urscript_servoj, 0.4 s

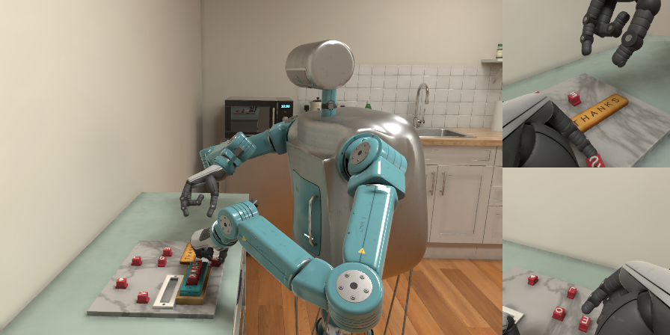R joints 75 32 -71 140 31 -96 119, 436 -20 130, 16 55 -82, 96 -27 0, 29, tips 15 16 124, 15 77 125, 6 43 74. L joints 44 45 -47 126 63 -60 40, 406 60 34, -28 -46 -84, -85 52 0, 6, tips 15 -30 124, 16 -58 126, 7 -44 68. Torso joints 251. Base. Camera 548 998 490, -24 -94 -23, -97 24 1
servoj([1.3096, 0.5503, -1.2328, 2.4378, 0.5432, -1.6816, 2.0745]) # right
rq_move(178) # right
set_thumb([0.015, 0.016, 0.124]) # right
set_index([0.015, 0.077, 0.125]) # right
set_middle([0.006, 0.043, 0.074]) # right
servoj([0.7686, 0.7859, -0.8215, 2.1959, 1.1005, -1.0510, 0.6980]) # left
rq_move(240) # left
set_thumb([0.015, -0.030, 0.124]) # left
set_index([0.016, -0.058, 0.126]) # left
set_middle([0.007, -0.044, 0.068]) # left
set_torso([0.251])
set_base([0.000, 0.000, 0.0000])

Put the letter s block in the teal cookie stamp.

servoj([1.3099, 0.5494, -1.2331, 2.4376, 0.5430, -1.6824, 2.0747]) # right
set_middle([0.006, 0.044, 0.074]) # right
servoj([0.8487, 0.8578, -0.7243, 2.2345, 1.2150, -1.1218, 0.7596]) # left
rq_move(255) # left
set_thumb([0.016, -0.043, 0.121]) # left
set_index([0.018, -0.047, 0.122]) # left
set_middle([0.007, -0.044, 0.064]) # left
